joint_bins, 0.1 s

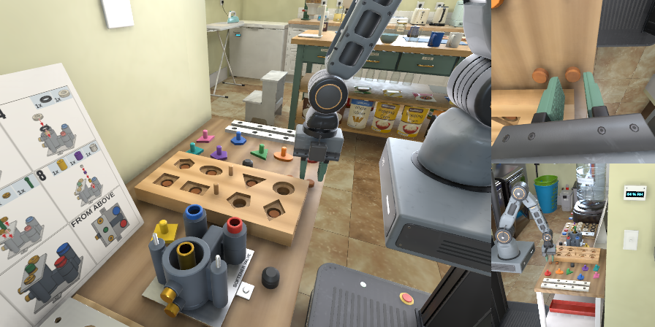R joints -11 20 142 -1 18 92, 335 52 41, 0 0 -100, -99 -17 0, 29. Torso joints 511. Base. Camera 302 573 380, 30 -79 -54, -93 -36 2

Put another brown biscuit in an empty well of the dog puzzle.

128 132 127 128 124 128 79 128 128 128 128
